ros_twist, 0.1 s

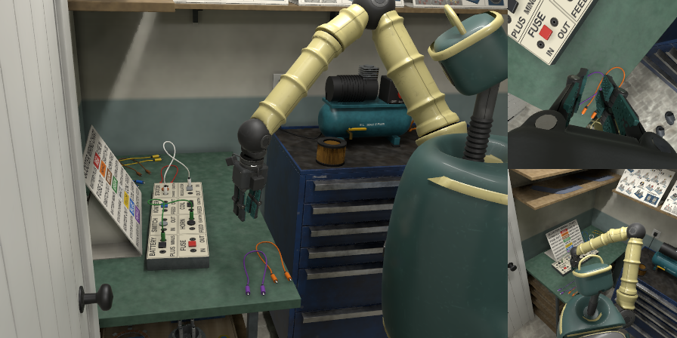R 595 -22 154, 12 -8 -99, -55 -83 0, 26. Base. Camera 31 1132 813, 39 -84 -38, -90 -44 4

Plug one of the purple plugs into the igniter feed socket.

twist: {linear: {x: -0.163, y: 0.157, z: -0.010}, angular: {x: 0.17, y: 0.18, z: -0.55}}
gripper: {position: 0.026}
cmd_vel: {linear: {x: 0.000, y: 0.000}, angular: {z: 0.00}}
